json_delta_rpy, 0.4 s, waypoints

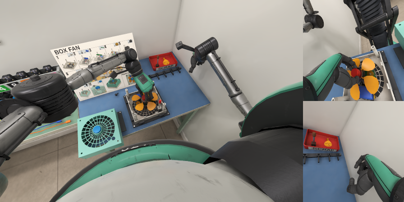R 490 -364 966, 1 0 -100, 81 -59 0, 20, tips 17 22 106, 17 72 108, 6 43 75, -10 40 66, -21 39 60. L 413 -71 898, 0 -1 -100, 86 50 -1, 24, tips 15 -28 124, 24 -66 126, 6 -67 125, -10 -43 56, -22 -42 51. Base. Head -15 59. Camera 71 -18 1434, 49 -13 -86, -26 -97 0

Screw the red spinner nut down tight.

{"right": {"position": {"x": 0.2, "y": 0.3, "z": 0.0}, "thumb": {"thumb_x": -0.1, "thumb_y": 0.0, "thumb_z": -0.1}, "index": {"index_x": -0.5, "index_y": 0.5, "index_z": -0.5}, "middle": {"middle_x": 0.0, "middle_y": 0.0, "middle_z": -0.8}, "ring": {"ring_x": -0.1, "ring_y": 0.0, "ring_z": -0.6}, "little": {"little_x": -0.6, "little_y": 0.2, "little_z": -0.7}}, "left": {"position": {"x": -0.2, "y": 1.4, "z": -0.2}, "rotation": {"roll": 0.1, "pitch": -0.1, "yaw": 24.1}, "grip": 0.30, "thumb": {"thumb_x": 0.1, "thumb_y": 3.3, "thumb_z": 0.2}, "index": {"index_x": 0.6, "index_y": -2.5, "index_z": 0.2}, "middle": {"middle_x": 0.0, "middle_y": -2.7, "middle_z": 0.2}, "ring": {"ring_x": -0.1, "ring_y": -0.3, "ring_z": -0.2}, "little": {"little_x": 0.4, "little_y": 0.0, "little_z": 0.0}}, "base": {"forward": 0.1, "left": 0.0, "turn_left": 0.0}}
